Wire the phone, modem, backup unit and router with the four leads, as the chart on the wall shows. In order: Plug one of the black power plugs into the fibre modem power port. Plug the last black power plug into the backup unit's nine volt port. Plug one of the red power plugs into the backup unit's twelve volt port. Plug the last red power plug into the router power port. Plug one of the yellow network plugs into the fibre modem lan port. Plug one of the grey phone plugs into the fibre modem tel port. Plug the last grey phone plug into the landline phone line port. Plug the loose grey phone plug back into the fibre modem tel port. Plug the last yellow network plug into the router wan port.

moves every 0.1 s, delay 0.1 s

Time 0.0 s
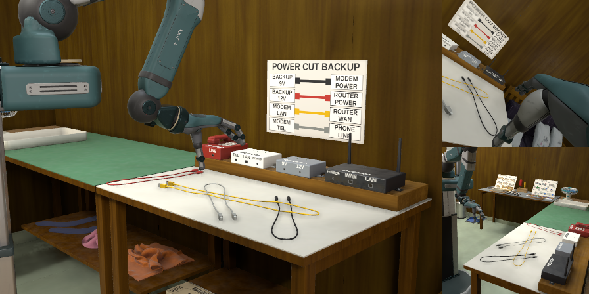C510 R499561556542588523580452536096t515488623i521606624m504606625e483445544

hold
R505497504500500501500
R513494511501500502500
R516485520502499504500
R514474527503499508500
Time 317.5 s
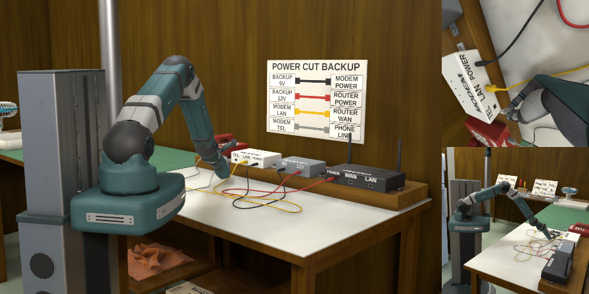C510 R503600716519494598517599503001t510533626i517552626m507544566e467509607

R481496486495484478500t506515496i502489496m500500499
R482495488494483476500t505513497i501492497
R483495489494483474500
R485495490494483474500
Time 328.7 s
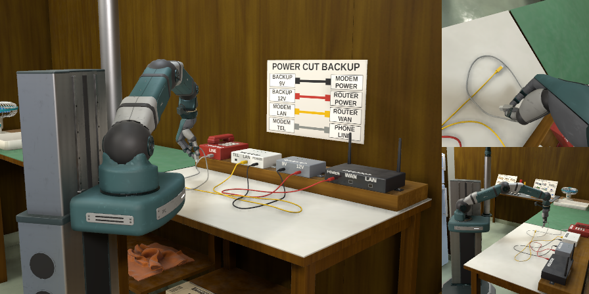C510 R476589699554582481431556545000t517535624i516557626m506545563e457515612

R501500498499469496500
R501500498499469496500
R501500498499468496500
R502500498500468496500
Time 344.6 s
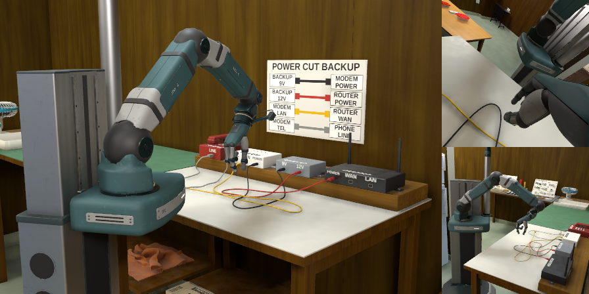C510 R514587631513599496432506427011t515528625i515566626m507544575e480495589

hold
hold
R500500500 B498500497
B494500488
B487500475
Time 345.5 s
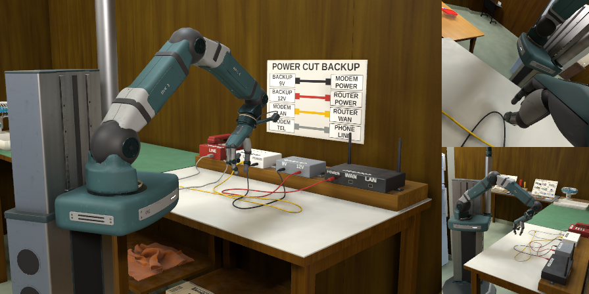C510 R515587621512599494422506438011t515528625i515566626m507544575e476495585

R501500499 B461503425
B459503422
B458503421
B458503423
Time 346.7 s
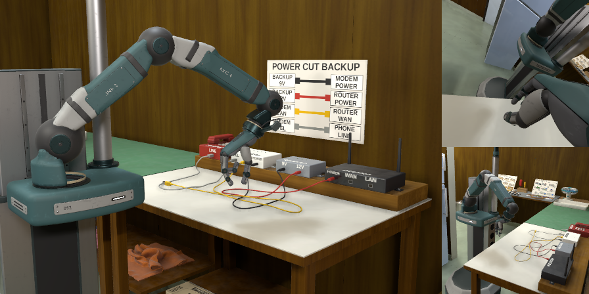C510 R511587588508599489402506483011t515528625i515566626m507544575e459495576

B483500516
B469500530
B456499543
R498499503 B446498554
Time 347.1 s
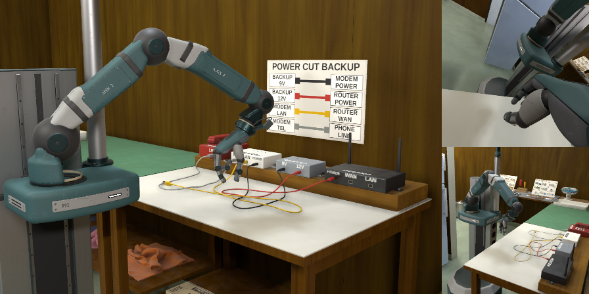C510 R502587605508599489403505476011t515528625i515566626m507544575e451495589

B439497560
B436496563
B435496563
B438497559
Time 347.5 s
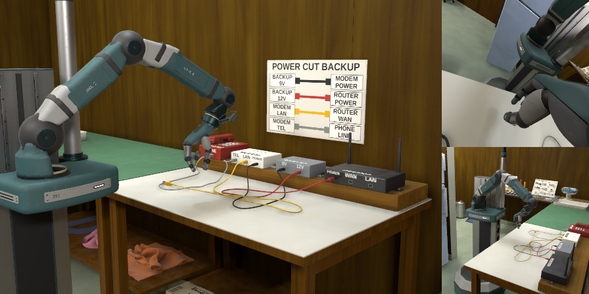C510 R475587644510599491409506460011t515528625i515566626m507544575e428495619

R500500499 B444497552
B453498545
B464498534
B478499521
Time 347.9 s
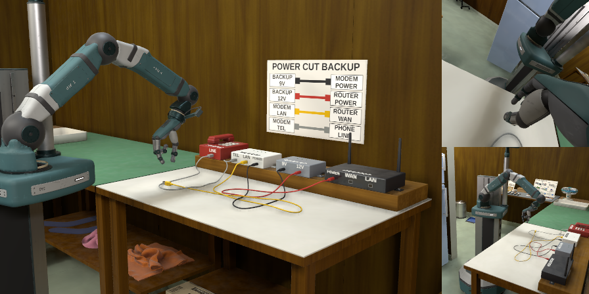C510 R450587669511599492415506448011t515528625i515566626m507544575e407495638

R502500498 B493499509
R503501497 B507499510
B519500525
B529501544
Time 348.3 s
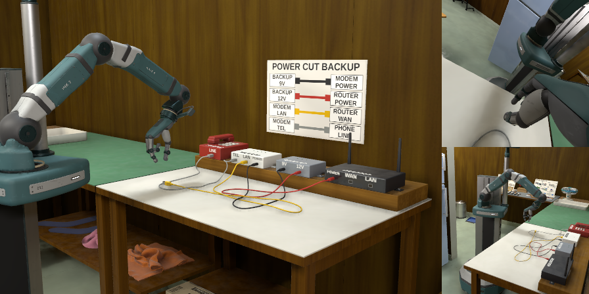C510 R448587673512599493417506444011t515528625i515566626m507544575e406495640

B537501558
R500500500 B544502566
R500500500 B547503572
B546503571
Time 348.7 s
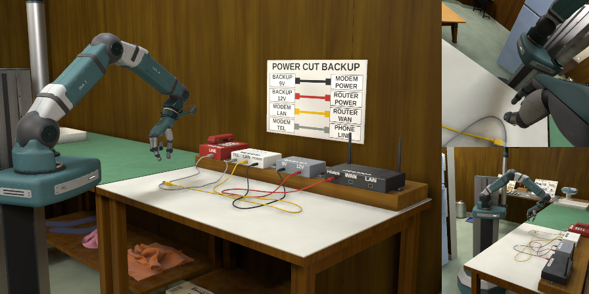C510 R450587684513599495429506430011t515528625i515566626m507544575e414495644

B541502563
B535501553
B526501540
B515500524
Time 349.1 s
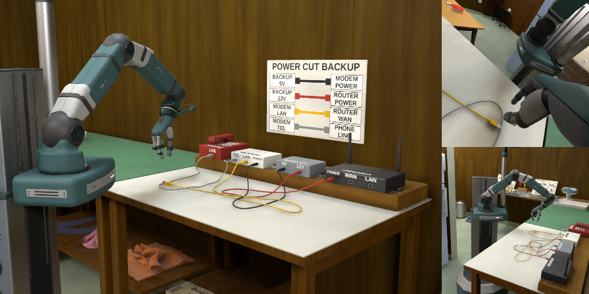C510 R449587693513599497441505420011t515528625i515566626m507544575e421495648

R500499500
R500499499
hold
hold
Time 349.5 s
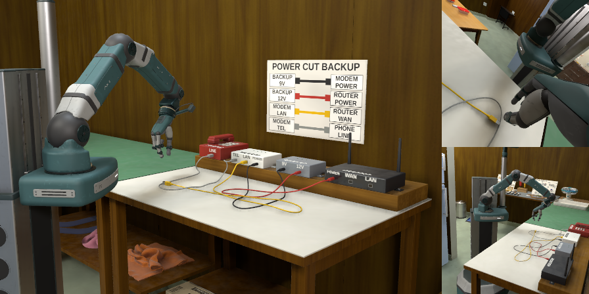C510 R449587694513599497442506419011t515528625i515566626m507544575e421495649

hold
hold
hold
R503512500498500501500
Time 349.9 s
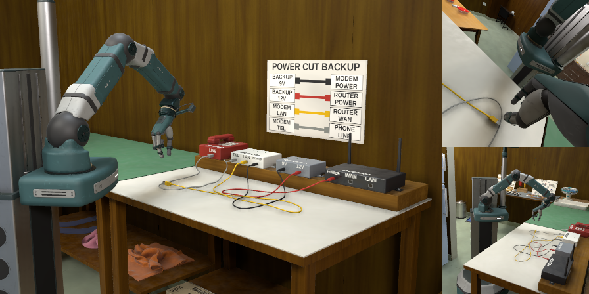C510 R449587694513599497442506419011t515528625i515566626m507544575e421495648

R506524499497501502500
R507533500497501502500
R504535500498500502500
R501530499499500501500
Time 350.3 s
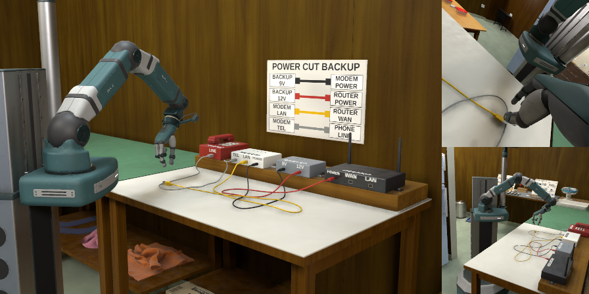C510 R451599694510599493441500419011t515528625i515566626m507544575e425503654

R501521500
R500510500
R500503500500500500500
hold
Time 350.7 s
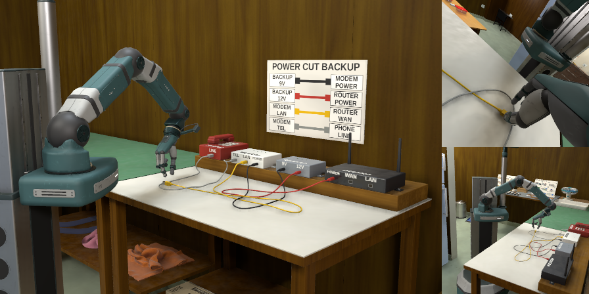C510 R452605694510599493441500419011t515528625i515566626m507544575e426506655

hold
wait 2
R499506499
R499512499
R500516500
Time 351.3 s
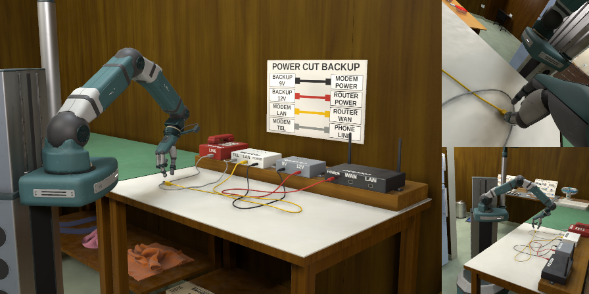C510 R451606693510599493441500419011t515528625i515566626m507544575e426507656

R500516500
R500514500
R500510500
R500505500
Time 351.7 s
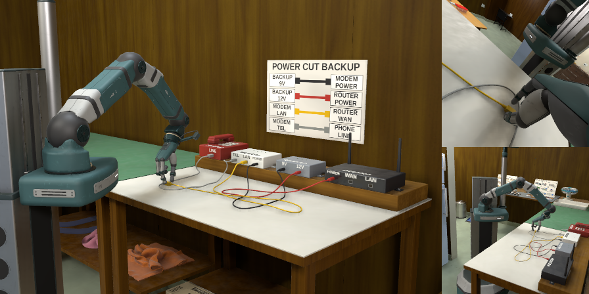C510 R451612694510599492441500419011t515528625i515566626m507544575e427510658

Rt500505500i500495500
hold
Rt500505500i500494500
Rt500505500i501494500
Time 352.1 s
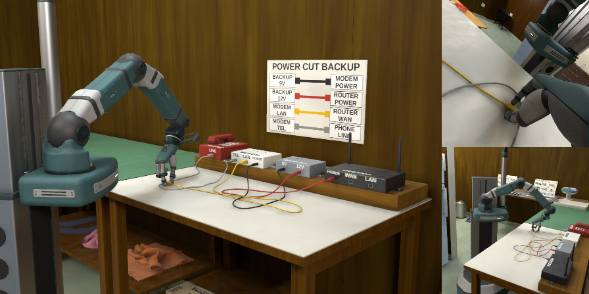C510 R451613694510599493441500419005t515532625i515561626m507544575e427510658

Rt500505500i501494500
Rt500505500i501494500
Rt500503499i500496499m500500499
Rt501507497i501492497m500500497
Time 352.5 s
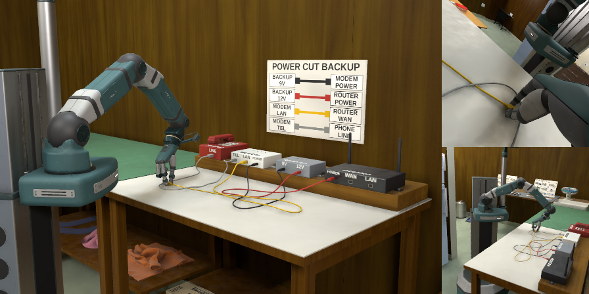C510 R451613694510599493441500419001t515535625i516558627m507544575e427510658

Rt501511496i502488495
Rt501512496m500500497
Rt501513496i502488496m500500497
Rm500500497
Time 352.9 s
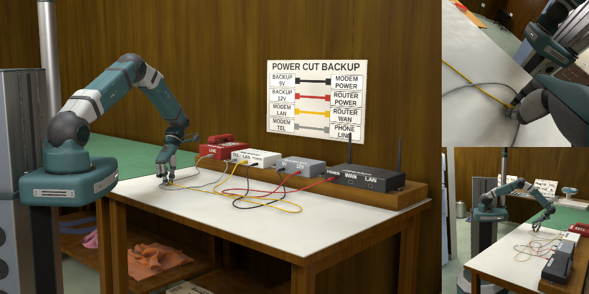C510 R451613694510599493441500419000t515535624i516556626m507544571e427510658

Rm500500497
hold
Rm500500497
Rt502514496i503486495m500500497
Rt502516495i503484494m500500497
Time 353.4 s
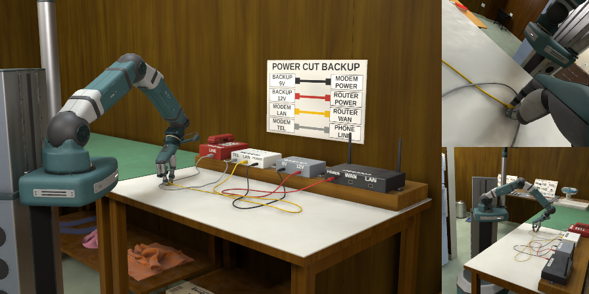C510 R451613694510599493441500419000t515536624i516556626m507544567e427510658

Rt502517494m500500497
R500498500m500501498
R500494500t502516494m500501498
R500490500
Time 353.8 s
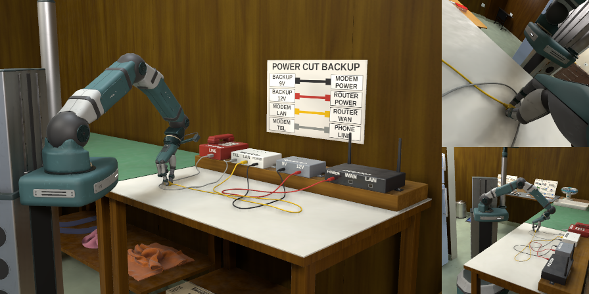C510 R451612694510599493441500419000t515536624i517557626m507545563e427510658

R500485499
R500478499
R500471500
R500469500
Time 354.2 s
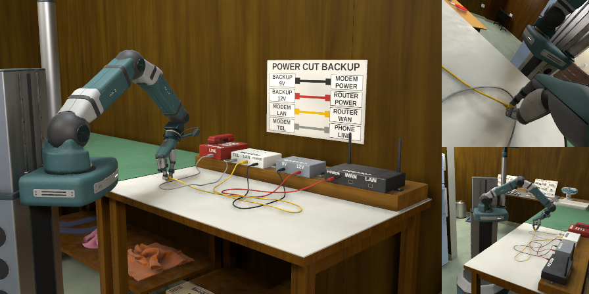C510 R452605694510599493441500419000t515536624i517557626m507545563e426505655

R500471500
R500482500
hold
hold
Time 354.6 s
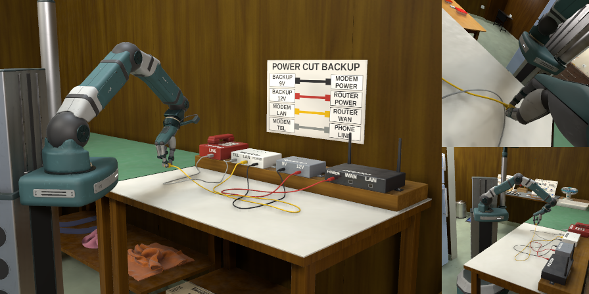C510 R452595694510599493441500419000t515536624i517557626m507545563e425501653

hold
hold
hold
hold
R498493499501504495500
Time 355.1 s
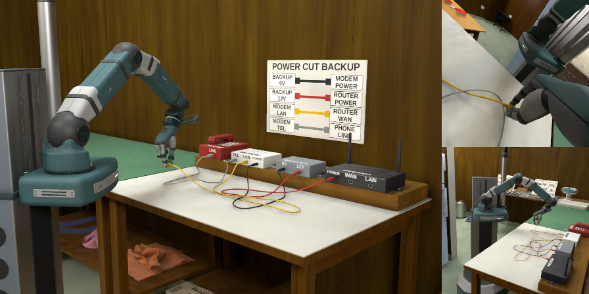C510 R452596694510599493441500419000t515536624i517557626m507545563e425502653

R495485498503509490500
R493476496505514486500t503516494i502483493
R493473495506518483500
R495471494507522482500
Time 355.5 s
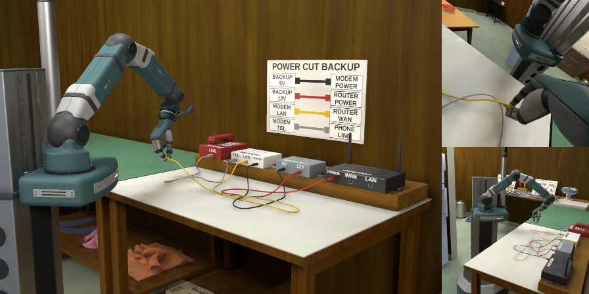C510 R450587693527596495429517432000t515536624i516556626m507545563e420492646

R497471492507525483500
R501473489508527484500
R504476487508528485500
R506479485508528487500
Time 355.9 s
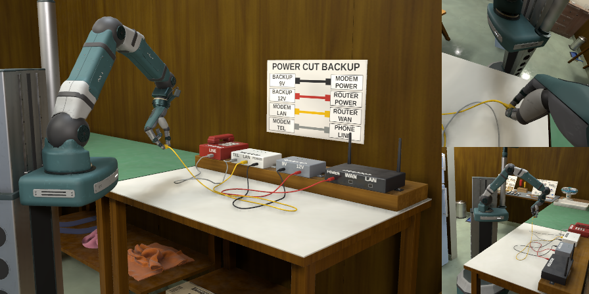C510 R450576688547588491416542466000t516536624i516556626m507545563e414481634

R508481484508529489500
R509482483508529490500
R510483483508530491500
R511484482508530492500
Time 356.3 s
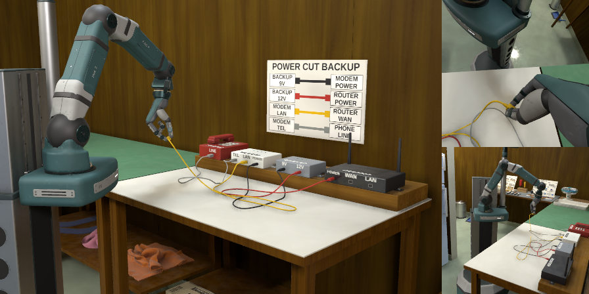C510 R454568681554582479418556507000t516536624i516556626m507545563e411474622

R511485482509530493500
R512486482509530493500
R514488482509531494500
R516489481508531495500
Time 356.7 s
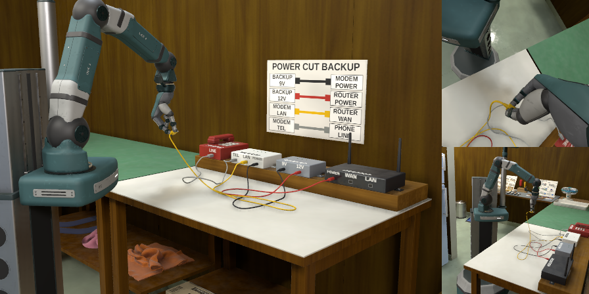C510 R459562673550580467436560548000t516536624i516556626m507545563e407471611

R517490481509531496500
R517491480509531496500
R518493479509530496500
R521494479509530497500
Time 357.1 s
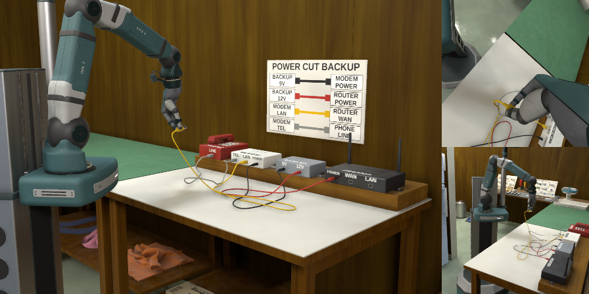C510 R466559665537582457468555577000t516536624i516556626m507545563e404469604

R522495478509531497500
R523496477510531497500
R524497476510531497500
R525498476510530497500
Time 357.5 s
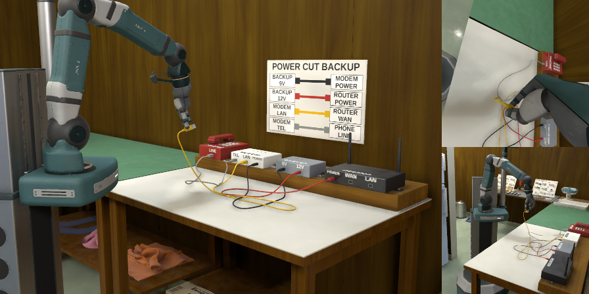C510 R474557656521587456509543590000t516536624i516556626m507545563e402468598

R525499475510530498500
R526499474510530498500
R527500473511530497500
R527500473511530497500
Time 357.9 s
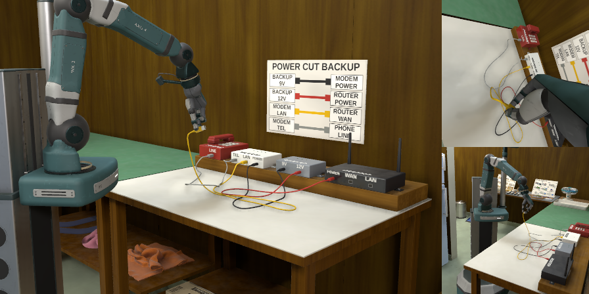C510 R484557646505593464548529582000t516536624i516556626m507545563e401468596

R527500472512530497500
R527501471512530497500
R526501471512528497500
R523501474511525497500
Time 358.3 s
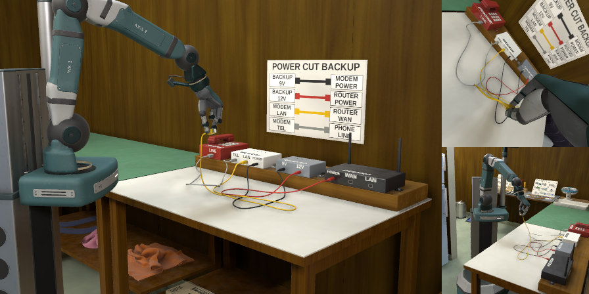C510 R494558637496598481580515558000t516536624i516556626m507545563e400467594

R519501478509520497500
R514501483507515497500
R510501487505510498500
R506500492502505499500
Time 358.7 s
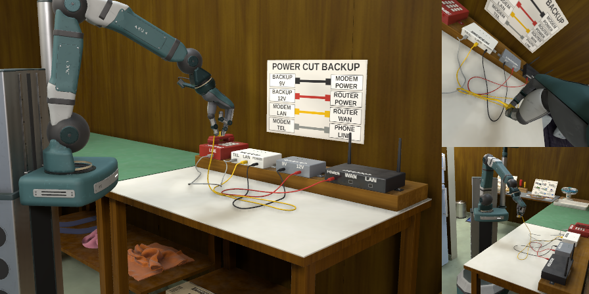C510 R500558630496600493592506539000t516536624i516556626m507545563e401467594

hold
hold
R500500499500500499500
hold
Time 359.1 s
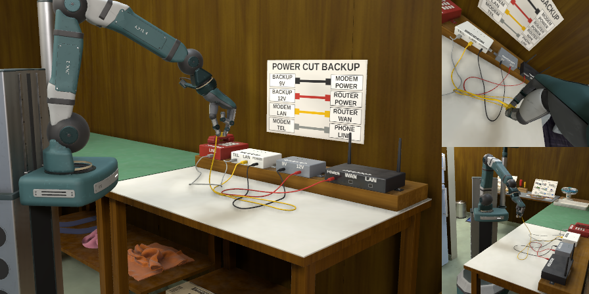C510 R501558630497600493593505538000t516536624i516556626m507545563e401467594

hold
R507501492501504500500
R516502484503509500500
R525502477504513499500
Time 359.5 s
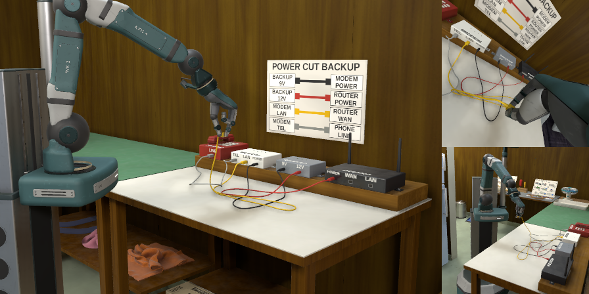C510 R504559627497600496595504532000t516536624i516556626m507545563e402468594

R530503472505515499500
R534503467506517498500
R536504463506518498500
R537506461506518497500
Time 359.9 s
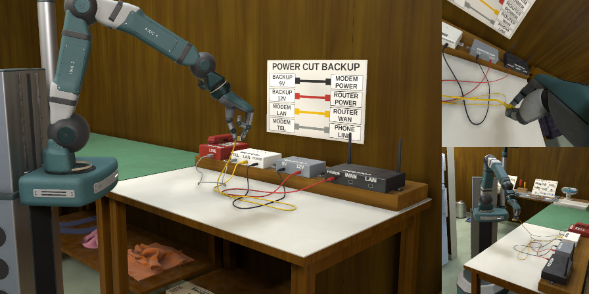C510 R517560615498600504600501509000t516536624i516556626m507545563e411469594

R537508461506517497500
R537510462506516497500
R537512462505515497500
R536517463504513497500
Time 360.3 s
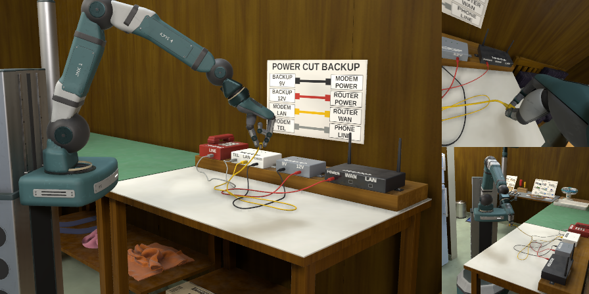C510 R532564601504599513599498486000t516536624i516556626m507545563e423472592

R534523465503511497500
R531528469502509498500t501516495
R529532471501507499500
R526537473500505499500
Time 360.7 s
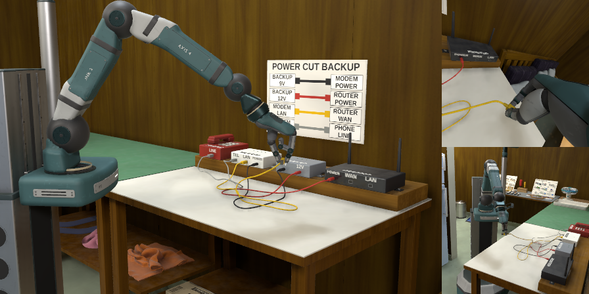C510 R546575588507599516596497473000t515536625i516556626m507545563e438479589

R524540476500504499500
R519544481500503499500
R514545487500502499500
R507542493
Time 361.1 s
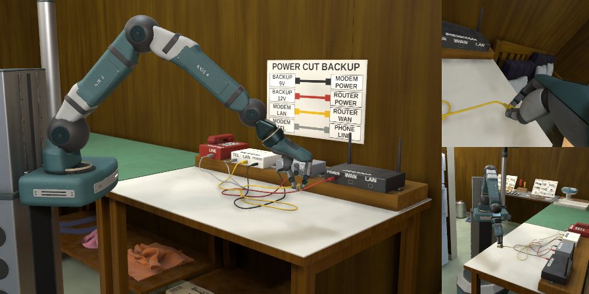C510 R554593581508598515595497468000t515536625i516556626m507545563e451489586

R500535499
R497526502
R497518503
R498509501
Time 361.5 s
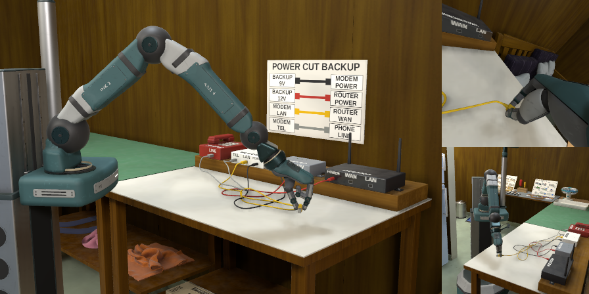C510 R554604581509598516595497468000t515536625i516556626m507545563e456494585

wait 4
R500500500
hold
R501500500
Rt503516494
